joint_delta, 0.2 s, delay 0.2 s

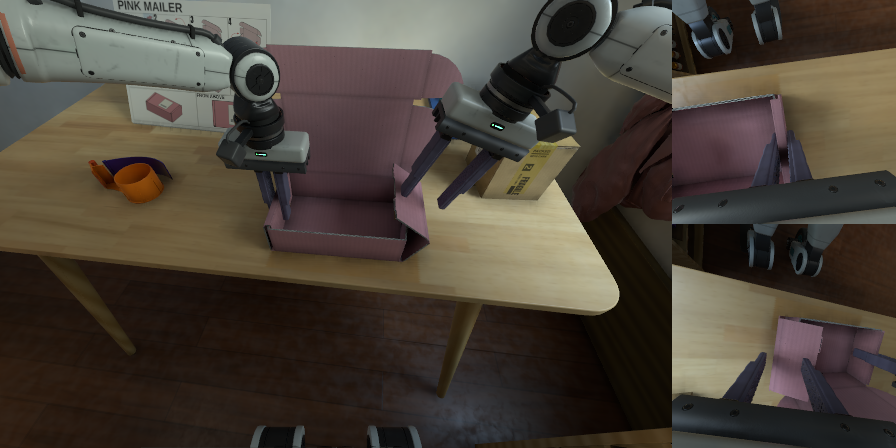R joints 92 47 -82 98 102 -83 58, 485 -153 102, 4 32 -95, 10 94 32, 60. L joints 111 20 -121 84 113 -70 49, 511 109 31, 1 0 -100, 10 99 0, 12. Torso joints 211. Base. Head 0 50. Camera 144 0 426, 65 0 -76, 0 -100 0

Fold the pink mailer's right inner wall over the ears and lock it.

R419531517508542639438500 L488497497491499505494497 T496 B500500500
